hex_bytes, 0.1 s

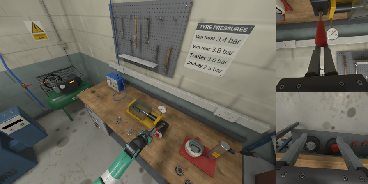R 82 867 24, 0 100 0, -77 0 63, 80. L 111 634 348, 57 45 69, -77 1 63, 7. Base. Camera 1850, 0 64 77, 100 0 0

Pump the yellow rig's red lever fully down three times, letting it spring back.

8008008008008008000009278057EF8008367FEE43800800800
